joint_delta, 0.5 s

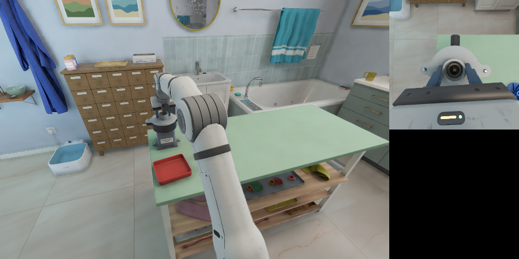R joints -10 37 63 0 54 0, 791 130 1005, 44 8 -90, 18 -98 0, 52. Torso joints 368. Camera 11 131 1419, 81 -18 -55, -21 -98 0

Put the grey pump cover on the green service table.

R510480471494548521494
